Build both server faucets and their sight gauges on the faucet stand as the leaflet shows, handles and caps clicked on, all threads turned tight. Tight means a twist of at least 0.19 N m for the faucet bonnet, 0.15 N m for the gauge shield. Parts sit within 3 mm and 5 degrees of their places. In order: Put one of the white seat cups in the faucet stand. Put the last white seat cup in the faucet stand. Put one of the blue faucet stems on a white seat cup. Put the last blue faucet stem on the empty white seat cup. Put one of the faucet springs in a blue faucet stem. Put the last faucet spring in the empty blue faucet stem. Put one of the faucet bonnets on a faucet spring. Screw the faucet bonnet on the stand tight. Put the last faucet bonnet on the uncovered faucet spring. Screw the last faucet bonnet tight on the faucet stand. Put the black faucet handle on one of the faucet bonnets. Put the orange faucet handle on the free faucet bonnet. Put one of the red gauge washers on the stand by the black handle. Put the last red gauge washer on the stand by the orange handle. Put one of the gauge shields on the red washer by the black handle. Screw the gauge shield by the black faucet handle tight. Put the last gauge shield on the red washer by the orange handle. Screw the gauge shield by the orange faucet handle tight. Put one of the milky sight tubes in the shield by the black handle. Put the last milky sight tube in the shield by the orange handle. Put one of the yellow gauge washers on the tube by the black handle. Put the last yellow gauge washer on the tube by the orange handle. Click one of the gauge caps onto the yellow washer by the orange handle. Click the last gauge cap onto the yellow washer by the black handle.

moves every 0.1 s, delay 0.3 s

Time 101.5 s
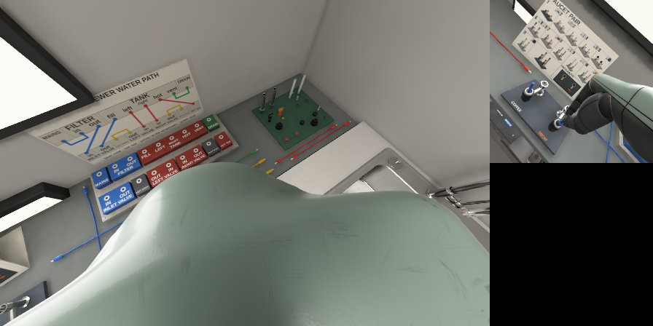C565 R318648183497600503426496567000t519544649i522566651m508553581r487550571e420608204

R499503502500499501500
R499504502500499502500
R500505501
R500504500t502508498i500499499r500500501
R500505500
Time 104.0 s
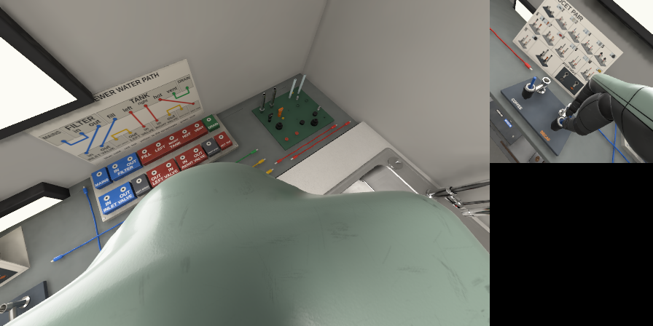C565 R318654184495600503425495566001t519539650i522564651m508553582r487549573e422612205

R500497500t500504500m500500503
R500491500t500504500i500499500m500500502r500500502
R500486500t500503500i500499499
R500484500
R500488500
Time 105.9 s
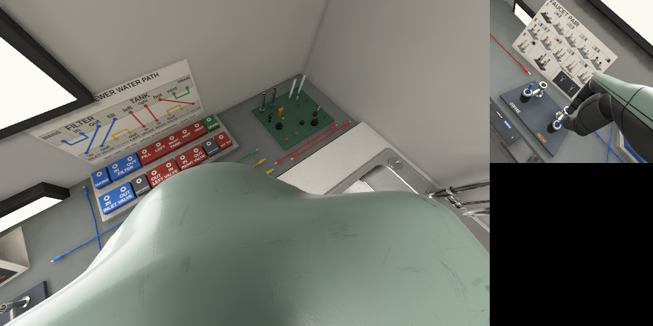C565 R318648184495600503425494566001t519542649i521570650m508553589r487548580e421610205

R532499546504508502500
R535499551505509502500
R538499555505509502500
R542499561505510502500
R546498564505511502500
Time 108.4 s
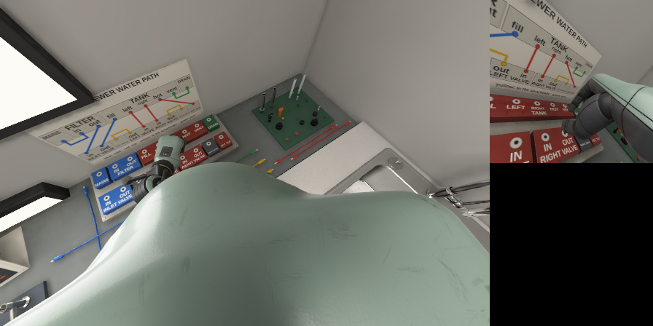C565 R437645332493590543510458590011t519535649i521578650m508553589r487548580e499661245

R540504533497507502500
R541504533497507502500
R542505534498508502500
R543505534498508502500
R546505534497508502500
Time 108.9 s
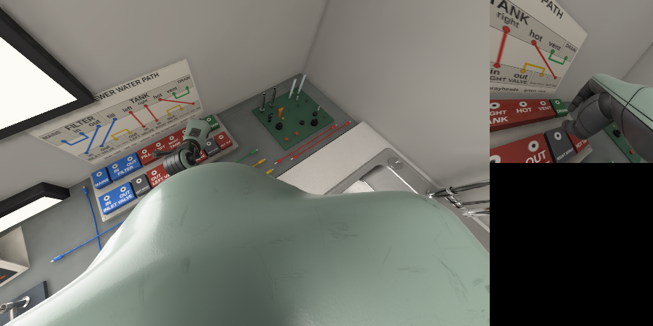C565 R458647350494592538523464590011t519535649i521578650m508553589r487548580e498661247

R549505535497508502500
R552506537497508502500
R556507539496509502500
R562508542496510502500
R566509544496510502500
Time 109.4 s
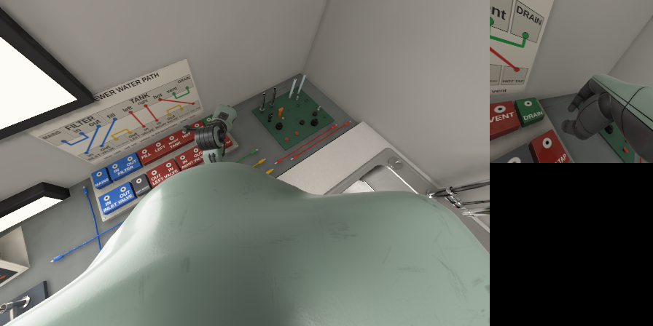C565 R483650367495594533537471588011t519535649i521578650m508553589r487548580e496661256

R569509546496511503500
R571509546496511503500
R570509545496511502500
R566509543496510502500
R560507539496509502500
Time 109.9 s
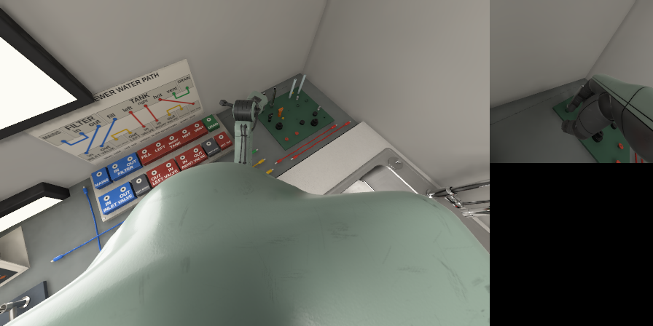C565 R517655390494597525554482582011t519535649i521578650m508553589r487548580e502656278

R556507536497509502500
R551506533498508502500
R547506530498507501500
R543505528498507501500
R539504525498507501500
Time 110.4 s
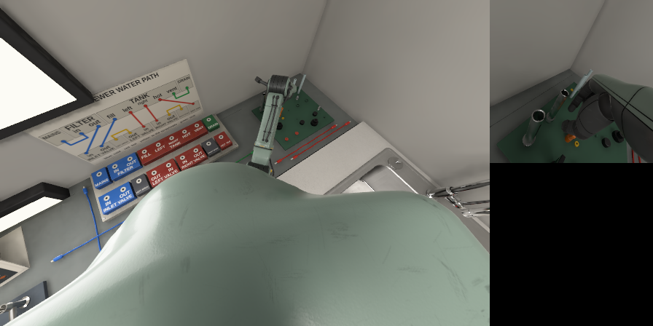C565 R551660411492598518568492573011t519535649i521578650m508553589r487548580e516643301

R536504523498506501500
R531505520499505501500
R527506518499504500500
R517511513499503500500
R507515507
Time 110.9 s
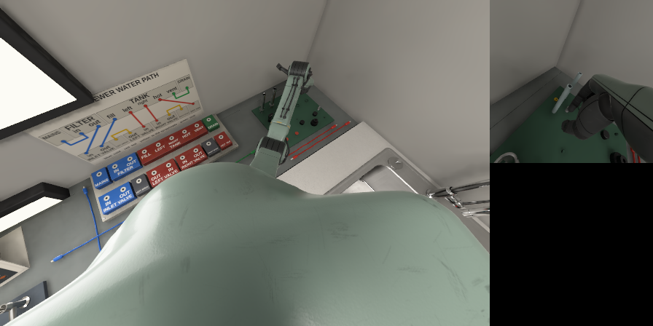C565 R574663426490599513576499565011t519535649i521578650m508553589r487548580e528626317

R501512503
R500504501
R500500500
hold
hold
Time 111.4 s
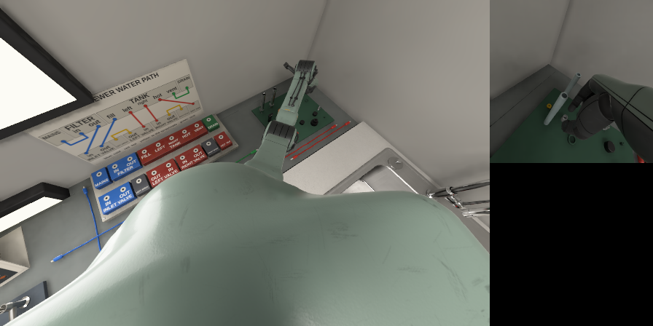C565 R582669431490599512579501561011t519535649i521578650m508553589r487548580e533616323

hold
hold
R500500499
hold
hold
hold
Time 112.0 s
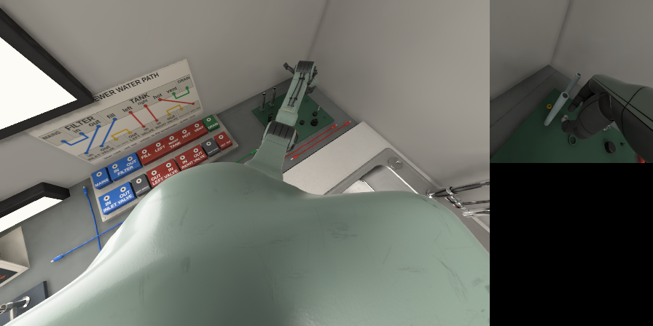C565 R582669431490599512579500561011t519535649i521578650m508553589r487548580e533616323

R501505502
R503509504501499499500
R503511503
R501511502500499500500
R500509501
R500506500
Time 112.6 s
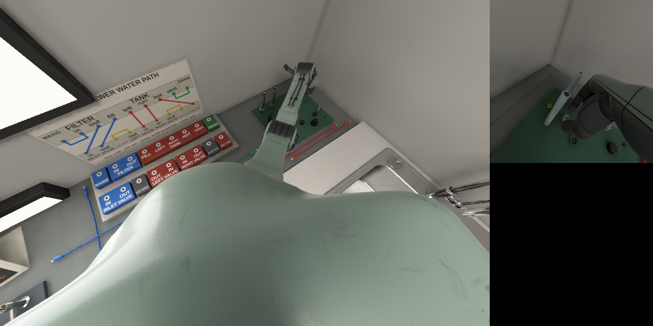C565 R583671432490599512579500562011t519535649i521578650m508553589r487548580e533615324

hold
hold
R500500500t500503500i500499500
Rt500507500i500496500
hold
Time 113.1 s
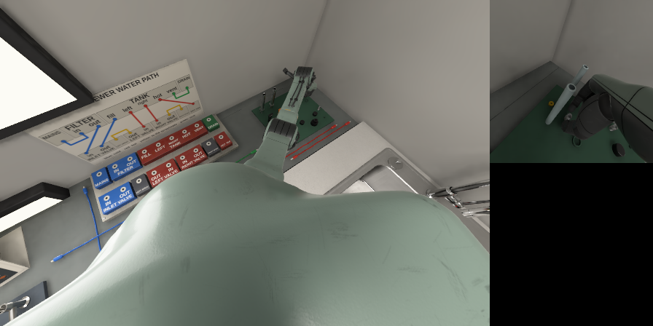C565 R583676432490599512578500563011t519535649i521578650m508553589r487548580e533614324

Rt500506500i500496500
Rt500505500i501496500
Rt500505500i501496500
Rt500502499i500499499
Rt500505498i500495498m500500499r500500499
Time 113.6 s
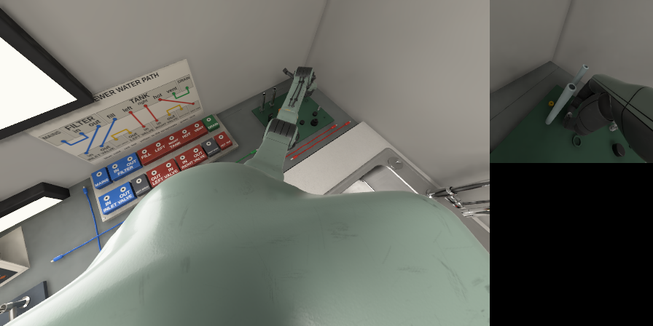C565 R583676433490599512578500562001t520542649i521573650m508553589r487548580e533614324

Rt501507497i501493498m500500496r500500496
hold
Rm500500496r500500496
Rm500500496r500500497
Rm500500496r500500497
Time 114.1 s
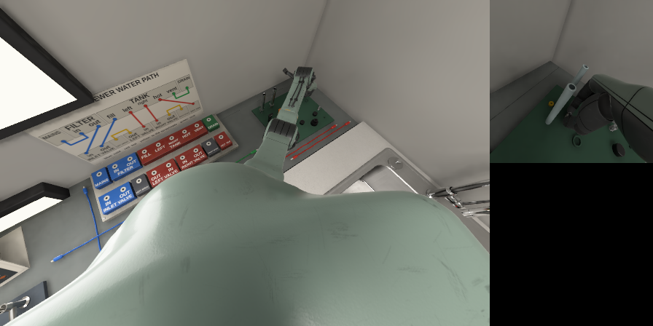C565 R583676433490599512578500562000t520544648i521572650m508553587r487548577e533614324

R499499499t500506498m500500496r500501497
R494494495
R487488490501499499500m500500496r500501497
R481486485502498498500
R476487481501497499500m500500497r500501497
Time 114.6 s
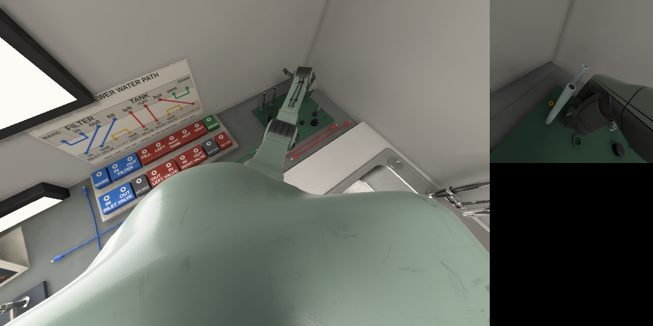C565 R583675432490599512578500562000t520544648i522572650m508553581r487549572e533615324

R473488480501497499500m500501498
R470488479502497499500
R467487476501496499500r500501499
R465485475501496498500
R462484472502496498500
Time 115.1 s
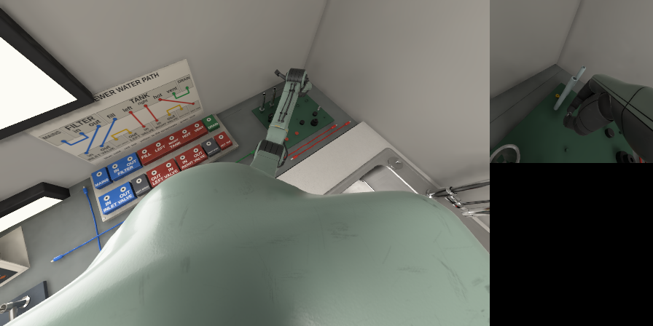C565 R571668423493599515576495565000t520544648i522572650m508554576r487550568e526630314

R458483469502495498500
R454481467502495498500
R451480465502495498500
R449480463502494498500
R448480463502494498500
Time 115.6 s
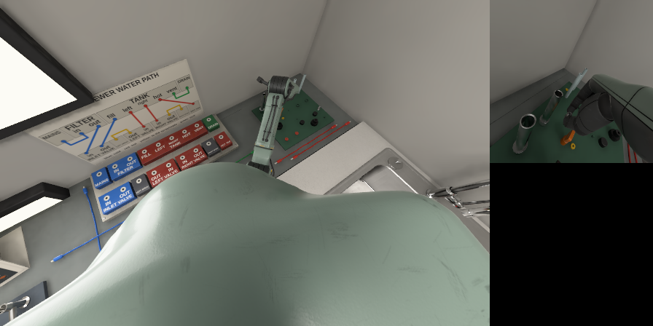C565 R550659408496598520570489571000t520544648i522572650m508554576r487551567e515644300

R448481464502494498500
R447482465502494498500
R445483466502494497500
R445485467503494497500
R444486468502493498500
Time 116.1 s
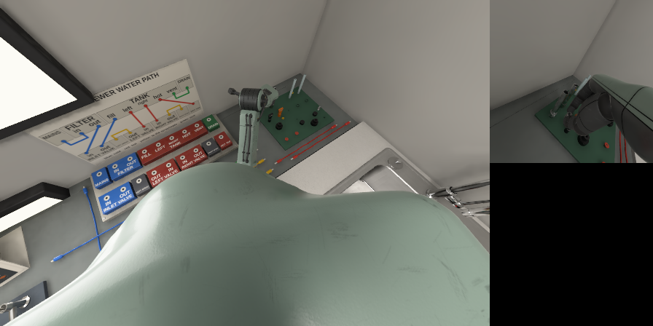C565 R522648388499597525562481576000t520544648i522572650m508554576r487551567e503654284

R443488469501492499500
R442489470500491500500
R441491472499490501500
R440494474499490501500
R439496475499490501500
